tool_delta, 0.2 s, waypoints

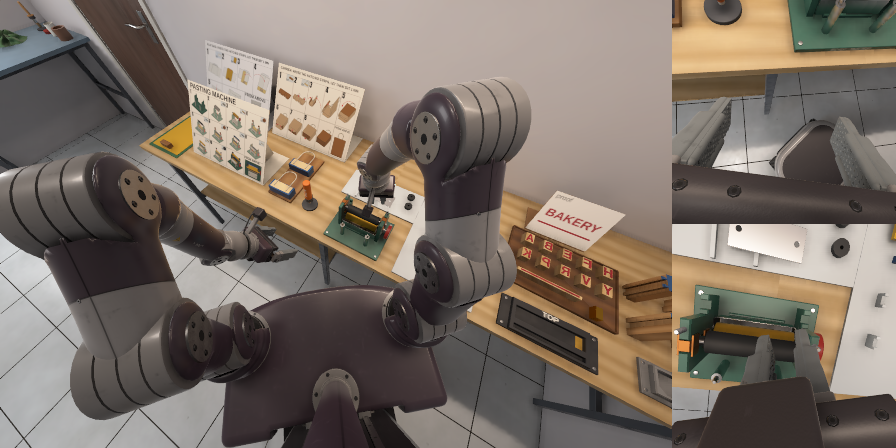R 134 576 431, 21 94 26, 97 -16 -18, 22. L -166 617 297, 44 79 43, 71 -1 -70, 94. Base. Camera 748, 0 86 51, 100 0 0

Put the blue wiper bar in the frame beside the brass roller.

R502553514498492477500 L500500500500500500500 B500500500
